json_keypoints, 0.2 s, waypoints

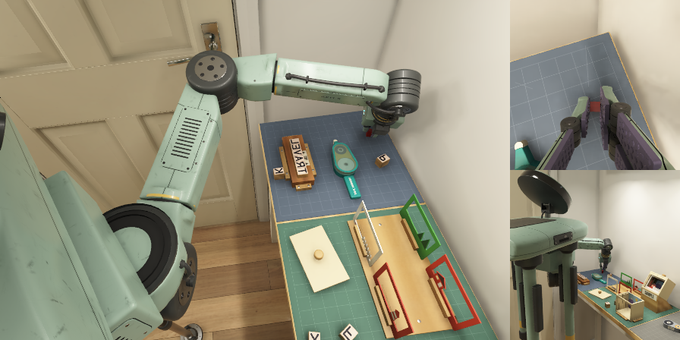R 865 41 37, 38 30 -87, 61 -79 0, 11. Camera 281 -219 635, 34 49 -80, 77 -64 -6
{"arm": {"points": [818.5, 5.5, 141.7, 855.1, 53.5, 36.8, 874.1, 28.9, 36.8]}}

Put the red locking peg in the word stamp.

{"arm": {"points": [818.7, 5.5, 163.2, 858.2, 49.7, 58.3, 870.8, 33.7, 58.3]}}
